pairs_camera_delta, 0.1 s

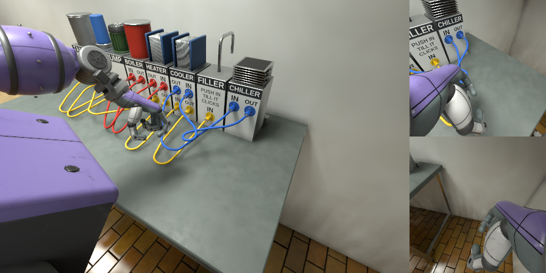R 537 324 119, -48 60 65, 56 -36 75, 16, tips 17 25 107, 17 68 108, 6 43 74, -10 40 66. L -142 9 525, 12 97 20, -80 21 -56, 16, tips 17 -25 107, 17 -69 108, 6 -44 74, -10 -40 66. Base. Head 45 40. Camera 516, 0 -77 -64

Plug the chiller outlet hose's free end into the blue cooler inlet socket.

R: position x=+0 y=+0 z=+0 grip=-1 thumb thumb_x=+0 thumb_y=+0 thumb_z=+0 index index_x=+0 index_y=+0 index_z=+0 middle middle_x=+0 middle_y=+0 middle_z=+0 ring ring_x=+0 ring_y=+0 ring_z=+0 | L: position x=-28 y=+12 z=-5 rotation rx=-0.2 ry=+0.0 rz=+0.2 grip=+1 thumb thumb_x=+0 thumb_y=+0 thumb_z=+0 index index_x=+0 index_y=+0 index_z=+1 middle middle_x=+0 middle_y=-1 middle_z=-1 ring ring_x=+0 ring_y=+1 ring_z=-1 | base forward=+0 left=+0 turn_left=+0.0 | head pan=-0.1 tilt=+0.0
